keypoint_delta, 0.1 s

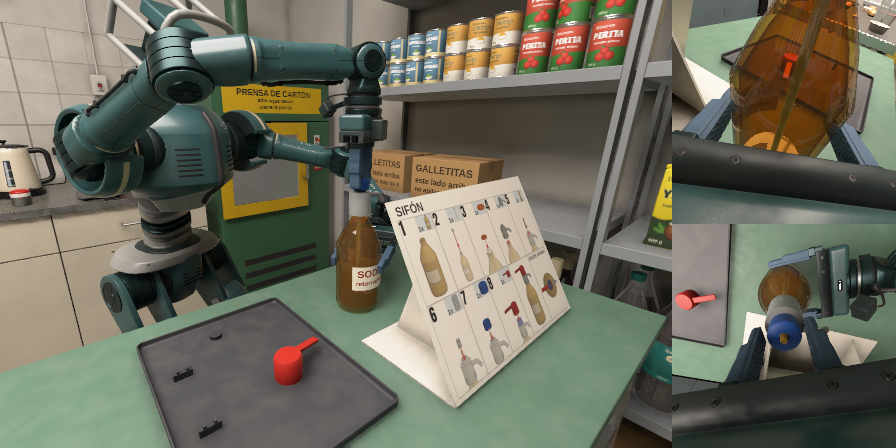R 49 112 658, 0 100 -1, 41 1 91, 43. L 47 284 654, -40 25 -88, -91 1 41, 92. Base. Camera 382, 0 29 96, 100 -1 0

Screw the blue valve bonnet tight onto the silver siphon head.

R500500500530500496471499507 L500500500509500496491500504 B500500500
